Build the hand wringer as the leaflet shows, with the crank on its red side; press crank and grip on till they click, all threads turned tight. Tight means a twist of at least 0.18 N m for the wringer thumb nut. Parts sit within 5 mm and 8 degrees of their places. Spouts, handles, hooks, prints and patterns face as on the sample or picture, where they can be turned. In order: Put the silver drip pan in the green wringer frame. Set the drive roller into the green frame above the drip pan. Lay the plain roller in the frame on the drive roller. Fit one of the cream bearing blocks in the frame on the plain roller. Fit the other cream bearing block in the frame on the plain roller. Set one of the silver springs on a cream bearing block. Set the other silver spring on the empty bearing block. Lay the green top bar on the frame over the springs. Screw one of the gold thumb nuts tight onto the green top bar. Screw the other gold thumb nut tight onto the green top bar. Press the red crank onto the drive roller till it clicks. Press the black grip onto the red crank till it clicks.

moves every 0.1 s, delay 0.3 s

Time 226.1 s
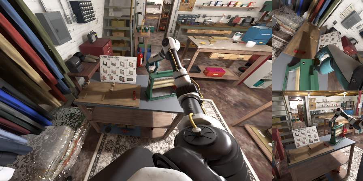C545 R532597401500600500403500526022t514528624i523564625m506564625r490543556l478542551e568583326 E465543

R499502498500551500500t504518495i499489497m500490497
R499502498501552500500
R499502498501552500500
R499502498500552500500
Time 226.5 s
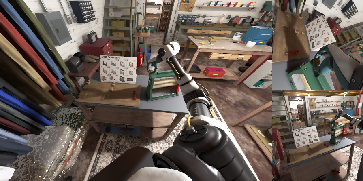C545 R532598401500600500434500575021t513529624i523565625m506565625r490543556l478542551e578586319 E465543

R499502498499552500500t504516496i498490497m500491497
R499502498499549500500t503514496i498491497m500492497
R498502497499533499500t503514496m500493497
Rt503513497i498492498
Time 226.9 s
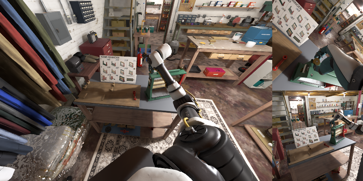C545 R532598401500600501489499599021t514529624i524564625m506565625r490543556l478542551e564598319 E465543

Rt503513496
Rt504516495i498490497m500491497
R499502497500500500500t503517495
Rt503518494i498488496m500490496
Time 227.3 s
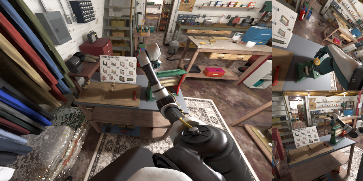C545 R533598401500600500541500591022t514528624i524565625m506565625r490543556l478542551e545602321 E465543

Rt503520494i498487496m499489496
hold
Rt503521493
Rt501511497i499493498m500494498
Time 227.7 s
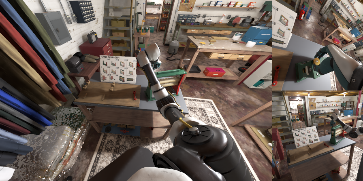C545 R532598401500600501542499591021t515529624i524565625m506565625r490543556l478542551e545602321 E465543

Rt501500500i499500500m501500500
Rt500498500i500502500m501502500
Rt500496500i500504500m500504500
Rt500493500i500507500m500507500r500499502l500499501
Ri500507500m500507500r500498504l500500503
Ri500504500m500504500r500499503l500499504
Ri500501500m500501500r500499506
R501500501i500499500m500499500l501498504
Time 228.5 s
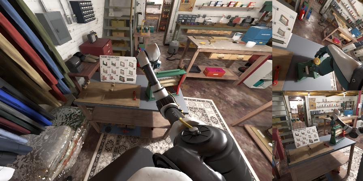C545 R532598401500600500542500591031t514524624i524570626m506570625r490543557l478542551e545602321 E465543

R503499505r500499505
R500499510500497500500r500500502l501499503
R492499515500491500500r500500502
R489500518500486500500l500500502
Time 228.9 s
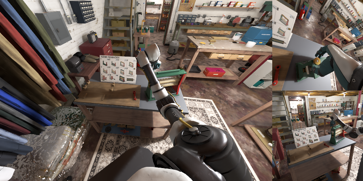C545 R532599401500600500542500591038t515521624i524574626m506574625r490541563l478540556e545602321 E465543

R494500521501484500500t502504500
R504500519501484500500t502507500
R513500514501484500500t500508500
R518500504501484500500t498507500
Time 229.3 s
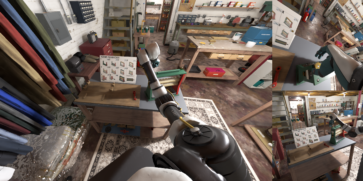C545 R531598406500600499535500594043t513516624i524573626m506573625r490540566l479539559e542599323 E465543

R519501494500484500500t495504500
R514501484500484500500t494499500
R505501477500484500500t494494500
R494501476501483500500t497492500
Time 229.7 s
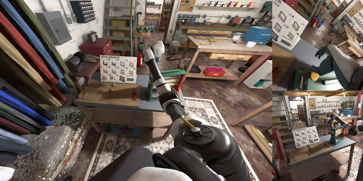C545 R534598413500600500511500599034t520525624i524573626m506573625r490540566l478539560e550596324 E465543

R483500479500483500500t499491501
R477500487500484500500t501493501
R473500496500484500500t504495501
R476500507500484500500t505499500
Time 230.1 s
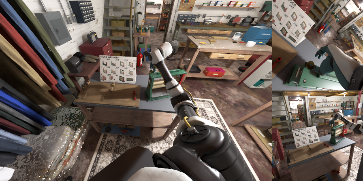C545 R536598407500600500492500600032t513526624i524573626m506573625r490540566l478539560e565595320 E465543

R483501515500484500500t506502500
R493501518500485500500t504505500
R503501517500485500500t501508500
R512501512500484500500t498507499
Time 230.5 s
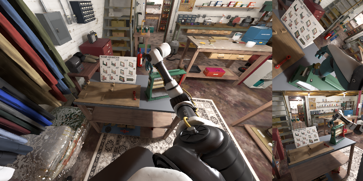C545 R527598405500600500467500594044t512514625i524573626m506573625r490540566l478539560e562596321 E465543

R519500504501484500500t495506499
R521501494501484500500t493501499
R518501484500484500500t493495501
R509502476500484500500t495491501
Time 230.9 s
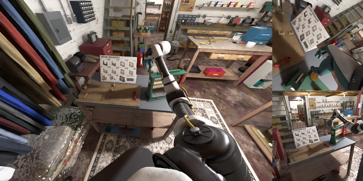C545 R526598411500600500448500585036t521522624i524573626m506573625r490540566l478539560e558592325 E465543

R498501472500484500500t499489502
R488501475500484500500t502490501
R480500482499484500500t505494501
R477501492499484500500t506498501
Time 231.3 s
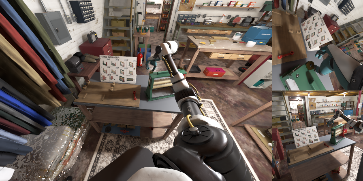C545 R532598407500600501431499572031t511527623i524573626m506573625r490540566l478539560e569588322 E465543

R477501502500484500500t506502501
R483501511500485500500t504505500
R492501516500485500500t501508500
R502501517500485500500t497508499
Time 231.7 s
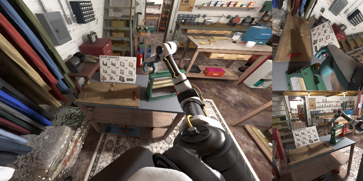C545 R526598401500600500416500555045t513513625i524573626m506573625r490540566l478539560e569588323 E465543

R513501514501485500500t492507499
R520501506500488499500t491502499
R524501496500494499500t493497500
R522500487t496494501
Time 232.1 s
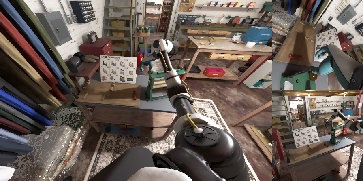C545 R522598406499600500407499536037t523521625i524573626m506573625r490540566l478539560e556585329 E465543

R517500479t499492501
R510500479t502492501
R504501486t506494501
Rt505497501
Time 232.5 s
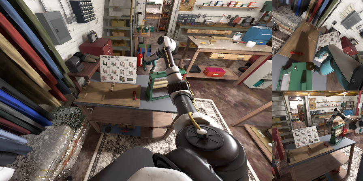C545 R528599407500600500403500526031t512527623i524573626m506573625r490540566l478539560e558582329 E465543

Rt503501500
hold
hold
Rt500502500
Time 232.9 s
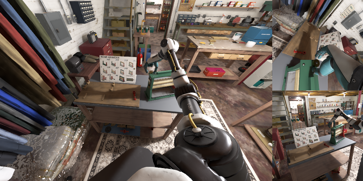C545 R531599402500600500403500526040t514518624i524573626m506573625r490540566l478539560e565583326 E465543

hold
hold
hold
R498500498
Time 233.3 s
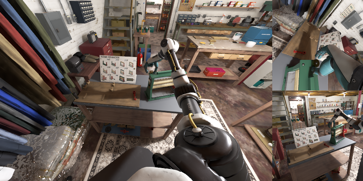C545 R531599402500600500403500526039t515519624i524573626m506573625r490540566l478539560e566583326 E465543

R497500497
R492500492
R487500488
R481500489t501503500
R479500496t502505500
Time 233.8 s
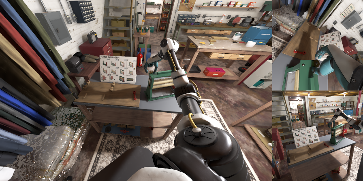C545 R530599401500600500403500526039t514519624i524573626m506573625r490540566l478539560e565583326 E465543

R480500505t501507500
R484500513t499508499
R492501519t497507499
R502501520t495504499
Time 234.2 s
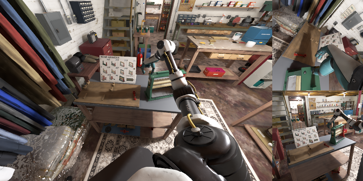C545 R524599399500600500403500526042t517516625i524573626m506573625r490540566l478539560e564586326 E465543

R512501516t495500500
R518500508t496497500
R520500498t498496500
R519499490t500495500
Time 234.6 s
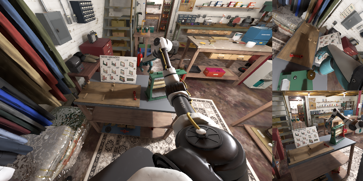C545 R522599406500600500404500526033t516525624i524573626m506573625r490540566l478539560e554584330 E465543

R514500483t501495501
R509500480
R504500483t504496501
Rt505498500
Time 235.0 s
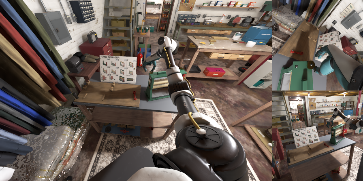C545 R529599407500600500403500526034t511524623i524573626m506573625r490540566l478539560e558581330 E465543

Rt502500500
Rt500501500
R499501499
Rt500501500
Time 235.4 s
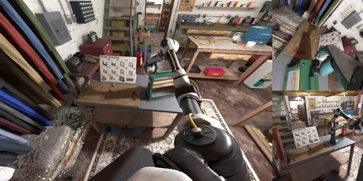C545 R531599402500600500403500526040t515519624i524573626m506573625r490540566l478539560e566583326 E465543

hold
Rt500501500
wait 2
R499500499
R497500498
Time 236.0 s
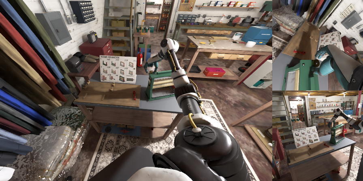C545 R531599402500600500403500526039t515519625i524573626m506573625r490540566l478539560e566583326 E465543

R492500492
R486500487t500502500
R481500489
R479500496t501506499
R478500505t501507499
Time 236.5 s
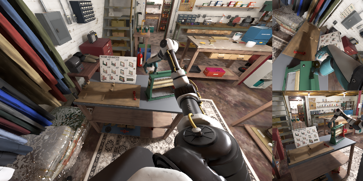C545 R529599400500600500403500526041t514517625i524573626m506573625r490540566l478539560e566584326 E465543

R481500514t499508499
R489500521
R500501524t496503499
R512500519t499498500
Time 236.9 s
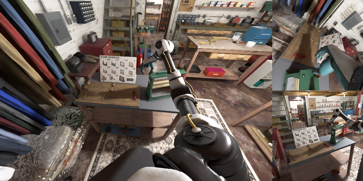C545 R522599400500600500404500526039t518519624i524573626m506573625r490540566l478539560e562586327 E465543

R521500511
R527499499
R525500489
R516500480t500499500
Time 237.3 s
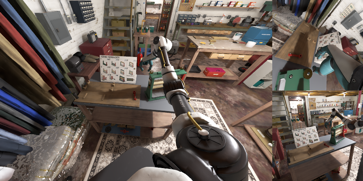C545 R523599409500600499403500526036t515523624i524573626m506573625r490540566l478539560e551581331 E465543

R506500476
R500500481
hold
hold
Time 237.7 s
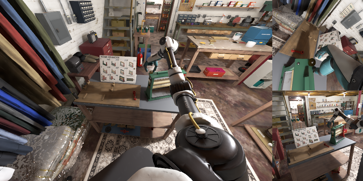C545 R531599405500600500403500526037t515521624i524573626m506573625r490540566l478539560e559581329 E465543

hold
hold
hold
hold
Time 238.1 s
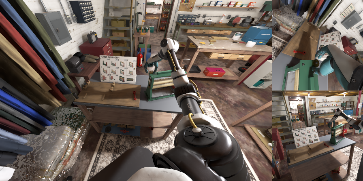C545 R531599402500600500403500526038t514520624i524573626m506573625r490540566l478539560e565583326 E465543

R501500497500495500500t501500500i500487500m500488500
R502500497500490500500
R503499497500487500500i500488500m500488500
R503499498501488500500t500506500i499499499m500500499r500500499l501500499
R503499498500492500500t500511499i499498498m500500498r500500497l501500497
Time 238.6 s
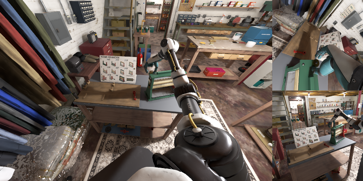C545 R531599402500600500403500524036t515520624i524570626m506571625r490540566l478539560e565583327 E465543

R503500497500497500500t500512498i499497498m500499498
Ri499494498m500496498r500500497l501500497
R501499497501503500500t500507499i499493498r500500497l501500497
R501499498500517499500i499492498
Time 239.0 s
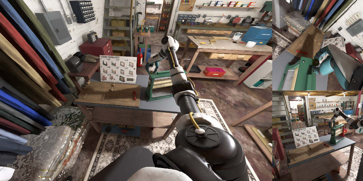C545 R532599402500600500400500509025t515524624i524564626m507564625r490540565l479539559e562581329 E465543

R501500498500532499500r500500497l500500498
R501500498500542500500l500500498
R500500497500545500500t502507499m499495499r500501497l500500498
R500500498500545500500
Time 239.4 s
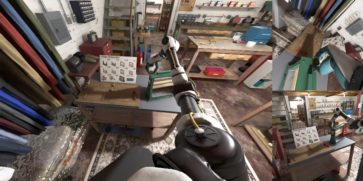C545 R533599401500600500401500516023t515526624i524564625m507564625r490540561l479539555e564582327 E465543

R500500498501544500500r500501498l500501499
R499500498501544500500
R499500497501545500500
R499500497500545500500r499501499l500501499
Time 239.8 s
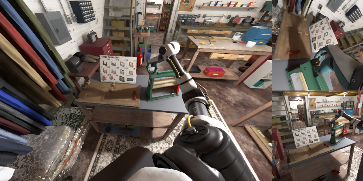C545 R533599401501600500426501567022t514527624i524564626m506564625r490541558l479539553e577586319 E465543

R499500498500544500500
R499500498500544500500
R499500497501545500500t503507498r500501499l500501499
R499500497500545499500
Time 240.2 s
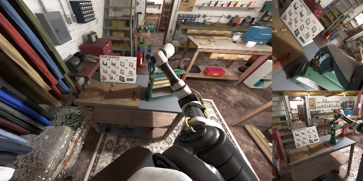C545 R533599401500600500477500597022t515526624i524564626m506564625r490541557l479540552e571594318 E465543

R498500497500542499500
R498499497500528499500
hold
hold
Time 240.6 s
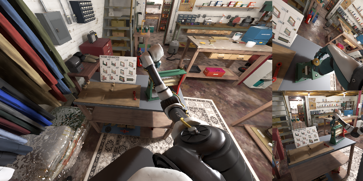C545 R533599401500600500536500593022t515526624i524564626m506564625r490542556l478542551e548602320 E465543

hold
Rt503505499i499495498m500496498
Rt501502500i499498500m500499500
Rt500499500i500501500m500501500
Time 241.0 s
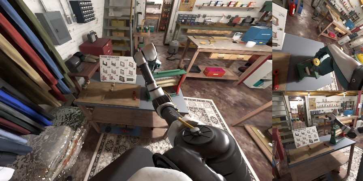C545 R533599401501600500557500582022t514526624i524564626m506564625r490543556l478542551e539601321 E465543

Rt500497500i500503500m500503500
Rt500495500i500504500m500504500
Rt501495500i499509499m500508499r500500503l501498504
Rt501497500i499507499m500506499r500499504l500499503
Ri499503500m500503500r500498507l501498506
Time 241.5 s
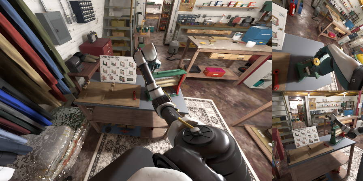C545 R533598401501600500557500582026t514525624i525566626m506567626r490543556l478542551e539601322 E465543

R499500499500498500500r500499504l500499503
R499500499500487500500r500501503
R500500499500475500500r500500502l500500502
R501499499501467500500r500500502
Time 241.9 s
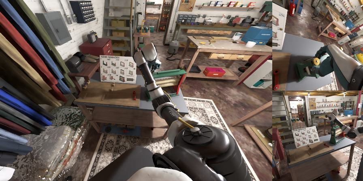C545 R533598401501600500557500582038t515521624i524574625m506574625r490541560l478540554e539601322 E465543

R501499498500465500500
R500500498500465501500r500500502l501500502
R499500498500465501500r500499501
R499500498500464501500r500499501
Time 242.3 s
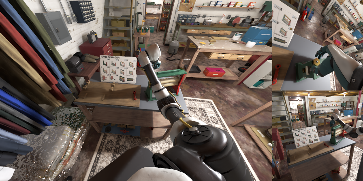C545 R533599401501600500538500593037t515521624i523573626m506573625r490541564l478539557e549602321 E465543

R499499498500466500500
R499499498502472497500
R498500498503479493500
R497500498505483491500
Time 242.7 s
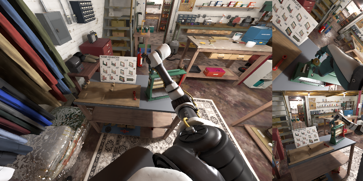C545 R532599401501600500485500599037t515521624i523573626m506573625r490540566l479539560e567596318 E465543

R497500498505484491500
R498500498506484491500
R499501498506485491500
R499501497506485492500
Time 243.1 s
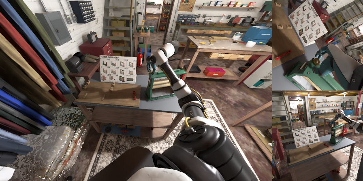C545 R532598401508600504454500589037t515521624i523573626m506573625r490540566l479539560e573593318 E465543

R499501497506485493500
R499501497504490495500
hold
hold
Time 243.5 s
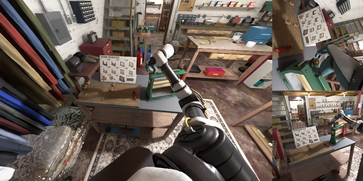C545 R532599401518597515436500577037t515521624i523573626m506573625r490540566l479539560e574593317 E465543

hold
hold
R500500499t500511501i500489500m500488500
hold
R500500499501500500500i500493499m500494499
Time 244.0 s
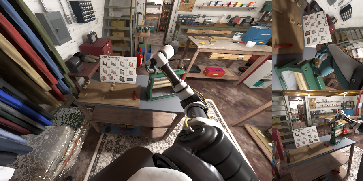C545 R532599401521596521429500571037t515521624i523573626m506573625r490540566l479539560e576592316 E465543

Rt501508497i500495498m500496498
Rt503525491i498487496m499489495r500500498l500500498
R500500499t505537483i497480493m499482492r500500497
Rt506542479i496477491m499479490r500500497l501500497
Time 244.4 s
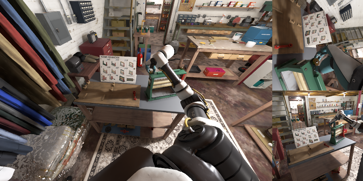C545 R532599401521596521429500571024t515526625i524566626m506565626r490540566l479539560e576592316 E465543

R499499499500501500500t506542479r500500497
R499499499500508500500t506543478i497475490m499478489r500500497l501501498
R499499500500516500500t506542479m500479490r500500497l500500498
R498499500500521500500t505539481i497477491m502482491r500500497l500500498
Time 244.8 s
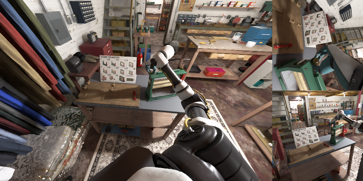C545 R532599401521596521429500571021t515529624i523565626m506564625r490540563l479539557e576592316 E465543

R498500500500522500500t505534485i494481493m503487494l500500498
R497500498500522500500t505528489i494484495m500489495r500501497l500501498
R498499499500521499500t506523492i496487496m500491496l500501498
R498499499500522499500t507520494i497489497m500492497l500501498
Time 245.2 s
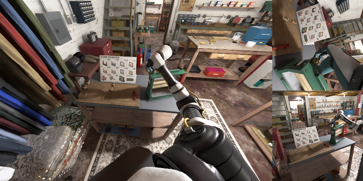C545 R532599402524596517442500582019t514529624i527564625m506562625r490540560l479540555e569597317 E465543

R498500499500522499500t507519494i497490497m500493497r500501499
R499500499500522499500t507518495i497491497l500501499
R499499499500521499500t508521494i497490497m500491497r499501499
R500499499500514499500t509528490i497487496m500488495r499501499
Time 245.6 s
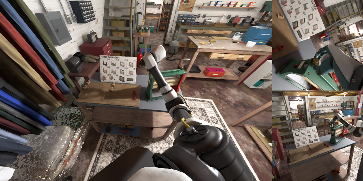C545 R532599401527596510465500593021t512528624i525563625m506563625r490541557l478541552e556602319 E465543

Rt510532487i496485495m500486494
Rr500501500
R500500498
Rt511531488
